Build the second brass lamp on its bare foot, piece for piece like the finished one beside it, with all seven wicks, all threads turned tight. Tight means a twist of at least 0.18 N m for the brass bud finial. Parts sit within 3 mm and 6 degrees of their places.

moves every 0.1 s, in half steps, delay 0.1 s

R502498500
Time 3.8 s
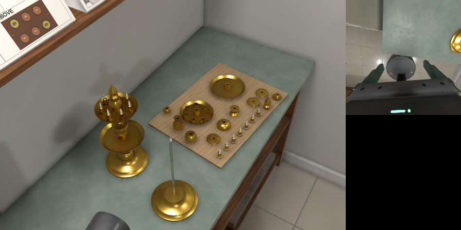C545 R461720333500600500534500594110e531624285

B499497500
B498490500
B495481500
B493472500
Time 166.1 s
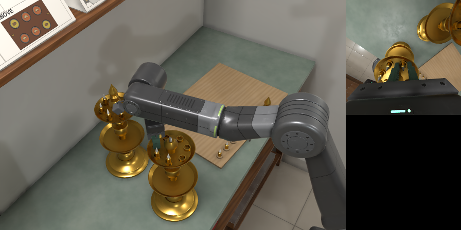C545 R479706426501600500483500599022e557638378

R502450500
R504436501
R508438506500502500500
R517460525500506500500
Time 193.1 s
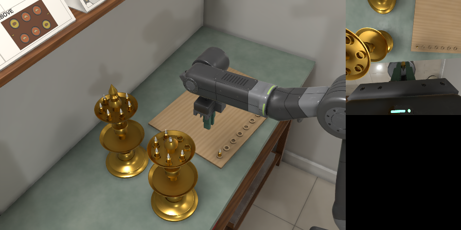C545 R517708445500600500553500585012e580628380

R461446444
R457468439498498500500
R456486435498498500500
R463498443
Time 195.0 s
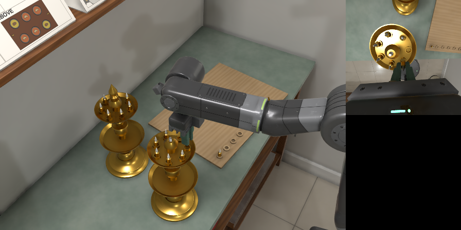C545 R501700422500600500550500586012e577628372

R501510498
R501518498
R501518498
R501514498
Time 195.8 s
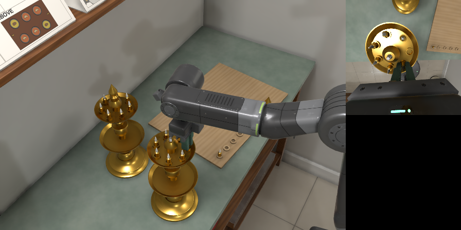C545 R501705422500600500550500586012e576628372

hold
hold
R502500500
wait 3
R503474497
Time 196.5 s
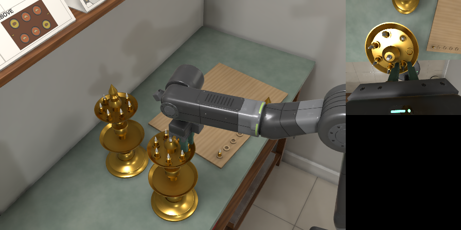C545 R501706422500600500550500586022e576628372

R503450497
R504436499
R509438502500502502500
R525468508500510500500
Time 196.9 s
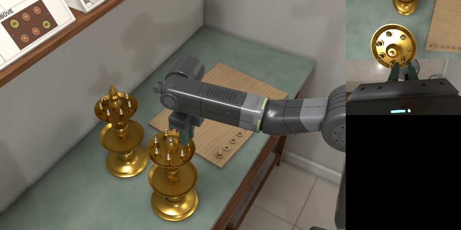C545 R501699422500600500550500586022e578627372

R543504514500516500500
R552536518500520500500
R555556521500524500500
R555572529502526500500
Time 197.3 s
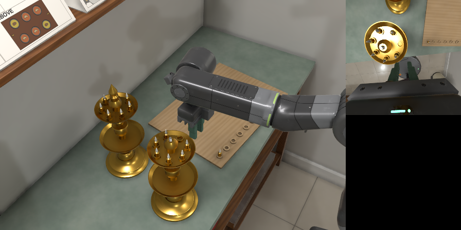C545 R509696425500600500560500580022e583626371

R553578538502528500500
R545580546500530500500
R535582555500532500500
R528582561500532500500
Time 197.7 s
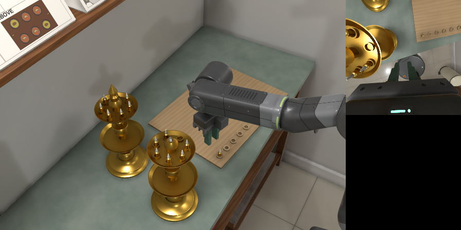C545 R519711432500600500574500568022e585626374

R524580562500530500500
R522580562502530500500
R522580562502530500503
R522578562502530500500
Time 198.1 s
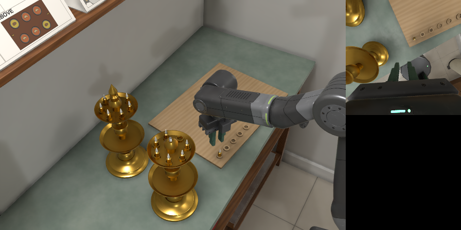C545 R526732448500600499589500545022e578630385

R522578562502530500500
R518572555502528501500
R516562546500522502500
R511550528500514500500
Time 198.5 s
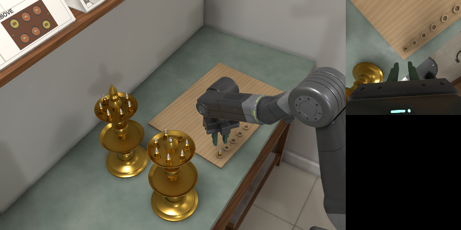C545 R530750462500600500597500524025e571638398

R505540513502506500500
R503520503
hold
hold
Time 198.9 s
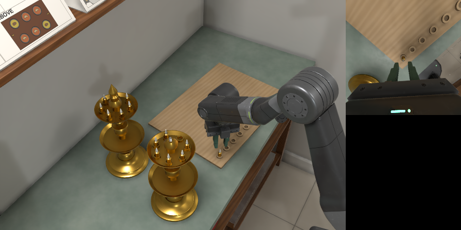C545 R531759466500600500598500517025e568642404

hold
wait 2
R501498496
R499498496
hold
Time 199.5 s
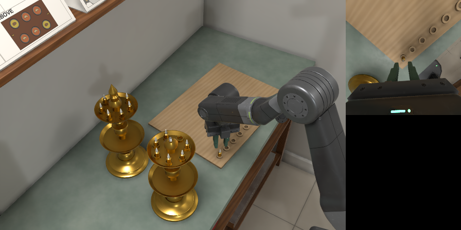C545 R531759466500600500598500518025e568642403

hold
hold
R501518498
R501538498
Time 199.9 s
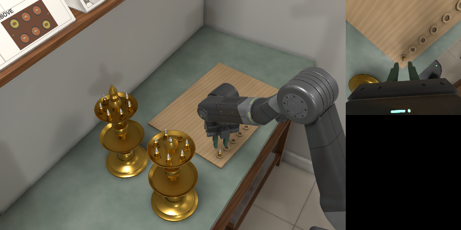C545 R531759466500600500598500518025e568642403

R501546498
R501544498
R501532498
R503518497
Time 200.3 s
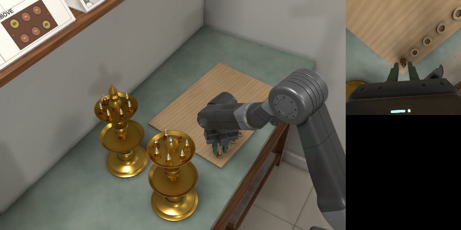C545 R531770466500600500598500518025e564646407

R501506498
hold
hold
R502500500500502500475
hold
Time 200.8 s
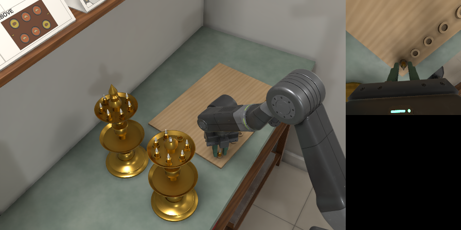C545 R531771466500600500598500518025e563647408

hold
hold
hold
hold
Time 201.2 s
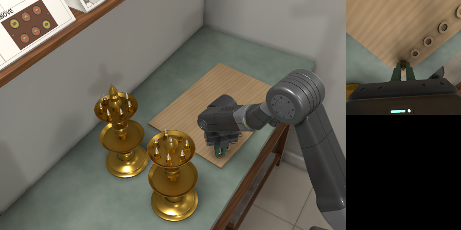C545 R531771466500600500599500517012e563647408

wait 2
R501478498
R499456496
R496434493
R491418488500502500500
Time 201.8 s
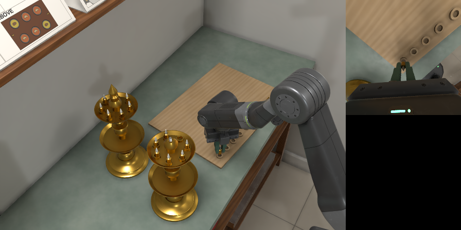C545 R531765466500600500599500517012e565645406

R482408478500504500500
R472406470500506500500
R467404467500508500500
R468404465500508500500
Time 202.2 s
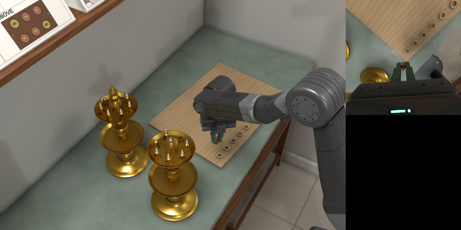C545 R526745461500600501599500513012e570638397

R470402464498506500500
R469402467498506500500
R469404467500508500500
R468404465500508500500
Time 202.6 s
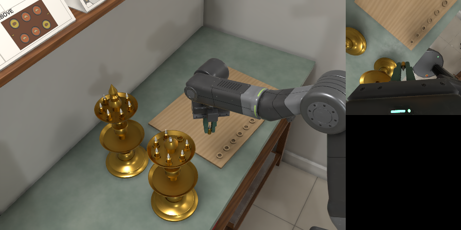C545 R519723454500600500600500507012e574632388

R469404467500508500500
R469410467500508500500
R466424463
R460438459498504500500
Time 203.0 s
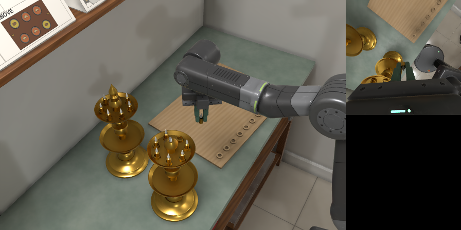C545 R511703446500600501600500501012e576630382

R452462450
R449482445500502500500
R454496450
R463504460
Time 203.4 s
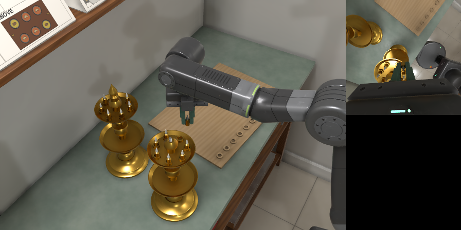C545 R500696435500600500600500499012e573630378

R478516477
R491524488
R499516494
hold
